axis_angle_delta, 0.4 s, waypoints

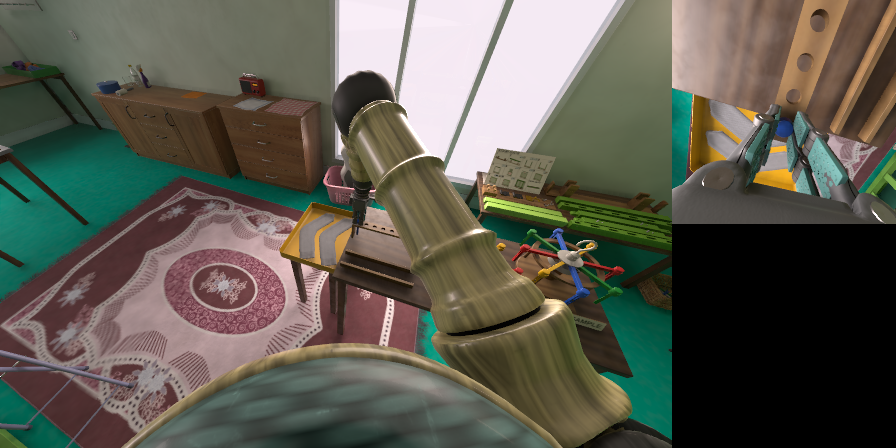R 859 -221 122, 1 0 -100, -88 47 -1, 20. Base. Head -8 46. Camera 131 -12 870, 69 -10 -72, -14 -99 0

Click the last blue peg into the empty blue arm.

position: -1.0 -0.8 13.1; rotation: -0.20 0.05 0.98 2.0; gripper: 0.0
base: 0.0 0.0 0.0
head: 0.1 0.0
